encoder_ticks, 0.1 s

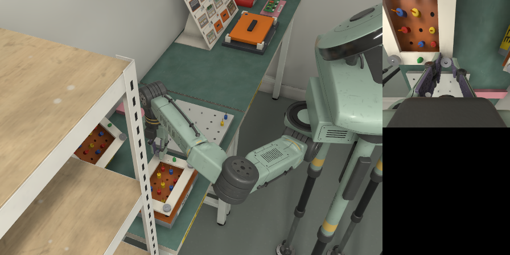R joints -56 108 79 106 -110 -95 -124, 689 2 82, 0 0 -100, 95 -32 0, 22. Torso joints 568. Base. Camera 501 899 1094, 6 -71 -71, -100 -8 0
1406,3273,2948,3255,795,967,638,22,568,0,0,2048

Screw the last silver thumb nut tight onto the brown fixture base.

1409,3255,2936,3256,809,951,752,0,567,0,0,2048
